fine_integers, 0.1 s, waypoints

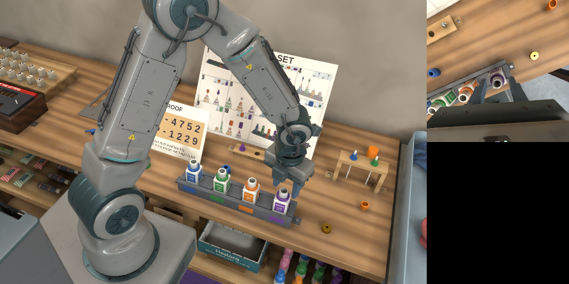R 373 -277 114, 11 -4 -99, -31 -95 0, 46. Base. Camera -251 -364 832, 66 31 -68, 42 -91 0
37339,-27695,11442,30776,-4968,1750,4581,0,0,0

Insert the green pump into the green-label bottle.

41673,-32116,13999,30817,-5134,1710,4581,-1,1,-4
